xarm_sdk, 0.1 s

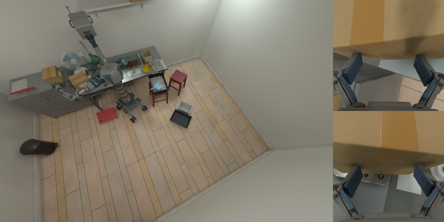R 467 214 892, 33 73 -60, 94 -18 30, 95. L 509 441 900, 19 -70 -69, -88 19 -44, 94. Base. Camera -1172 372 2327, 22 -33 -92, -77 -64 5
right.set_servo_cartesian([466.9, 214.1, 892.1, 153.7, -47.8, 99.1])
right.set_gripper_position(842)
left.set_servo_cartesian([509.4, 441.3, 899.5, -147.6, -35.6, -122.5])
left.set_gripper_position(833)
base.move(0.0, 0.0, 0.0)

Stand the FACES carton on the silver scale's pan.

right.set_servo_cartesian([460.7, 256.5, 884.2, 152.9, -49.4, 98.4])
right.set_gripper_position(768)
left.set_servo_cartesian([502.2, 456.8, 886.2, -147.4, -36.4, -123.6])
left.set_gripper_position(777)
base.move(0.0, 0.2, 0.0)
